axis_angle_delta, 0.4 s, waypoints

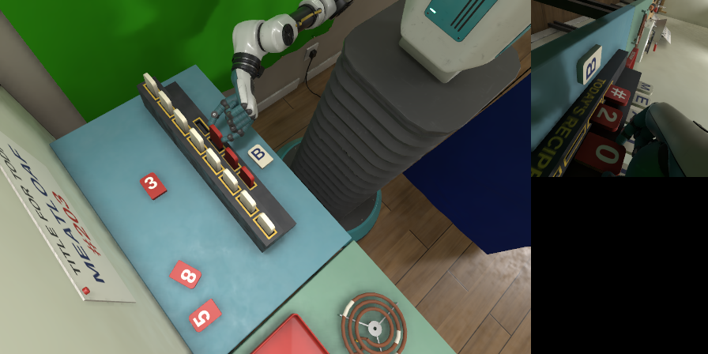R 436 -193 89, 91 0 -41, 0 100 0, 22, tips 16 21 124, 15 72 125, 6 44 66, -10 42 59, -21 41 54. Base. Camera 653 120 738, -32 -22 -92, -76 64 11

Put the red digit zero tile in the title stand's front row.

position: 0.2 0.0 -1.7; rotation: -0.67 -0.31 0.68 0.7; gripper: 0.8; thumb: 0.0 0.5 -0.1; index: 0.0 -0.6 -0.1; middle: 0.0 0.0 0.0; ring: 0.0 0.0 0.0; little: 0.0 0.0 -0.1
base: 0.0 0.0 0.0
